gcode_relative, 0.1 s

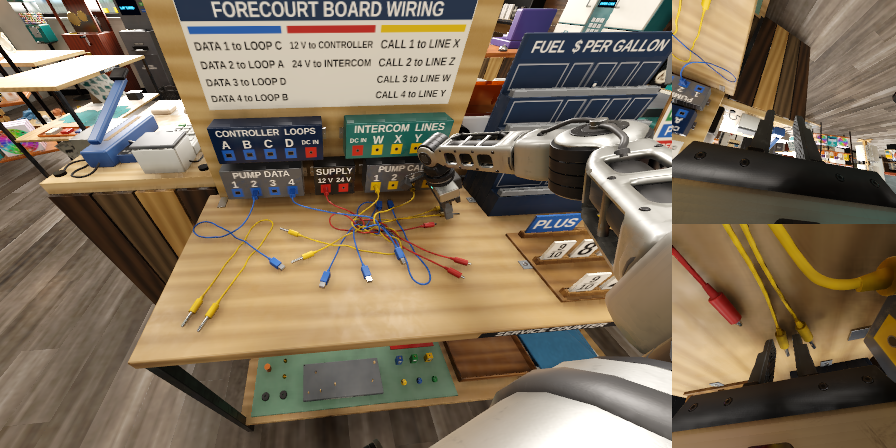R 487 -534 20, -13 -40 -91, 95 -32 0, 24. L 445 330 240, 64 0 -76, -1 100 0, 27. Base. Head -23 43. Camera 116 -32 470, 67 -29 -68, -39 -92 0

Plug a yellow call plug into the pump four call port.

T1 G91 G1 X0.1 Y1.1 Z0.1
